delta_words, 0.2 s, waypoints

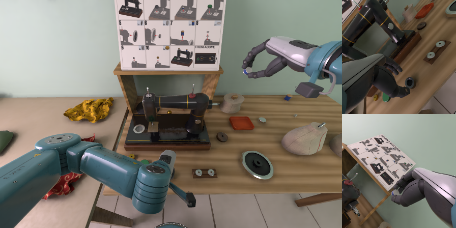R 236 170 349, -18 81 56, -25 -59 77, 14, tips 15 32 124, 24 62 125, 6 61 125. L -7 475 168, 0 100 0, -16 0 -99, 50, tips 15 -15 124, 24 -79 125, 7 -80 125. Base. Head 0 46. Camera 538, 0 72 70, 100 0 0

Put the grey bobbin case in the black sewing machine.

R right 0 close 14t501505499i499497499m500498499 L right 1 down 18 away 1 open 1t500501500i500500500m500500500
